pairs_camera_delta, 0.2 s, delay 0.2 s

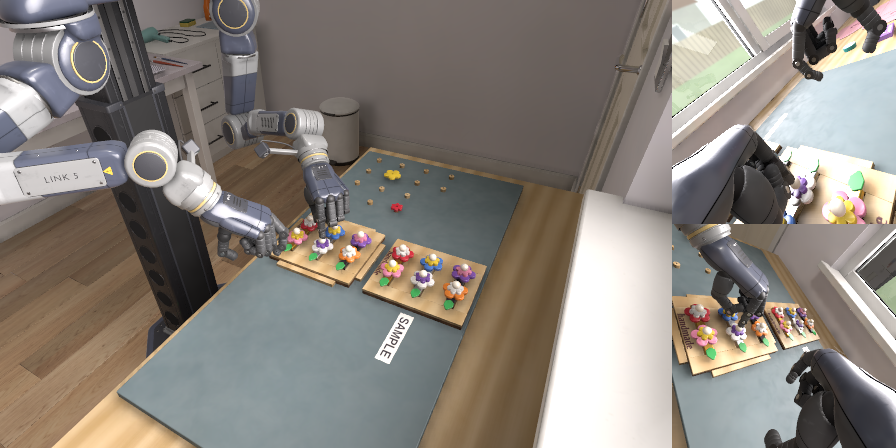R -139 53 751, 4 80 60, 99 -9 7, 39, tips 15 9 115, 15 84 117, 6 43 74, -10 41 66, -22 39 60. L -27 17 886, 7 94 32, -36 -27 89, 0, tips 21 -45 81, 17 -48 125, 6 -43 74, -10 -41 66, -23 -39 60. Base. Camera 614, -3 -80 -60

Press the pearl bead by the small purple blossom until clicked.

R: position x=+1 y=+0 z=+0 rotation rx=+0.0 ry=+0.0 rz=+0.0 grip=+1 thumb thumb_x=-1 thumb_y=+0 thumb_z=+0 index index_x=+0 index_y=+0 index_z=+0 middle middle_x=+0 middle_y=+0 middle_z=+0 ring ring_x=+0 ring_y=+0 ring_z=+0 little little_x=+1 little_y=+0 little_z=+0 | L: position x=-28 y=-19 z=+6 rotation rx=+0.6 ry=-0.1 rz=+0.3 thumb thumb_x=+0 thumb_y=+0 thumb_z=+0 index index_x=+0 index_y=+0 index_z=+0 middle middle_x=+0 middle_y=+0 middle_z=+0 little little_x=+0 little_y=+0 little_z=+0 | base forward=+0 left=+0 turn_left=+0.0
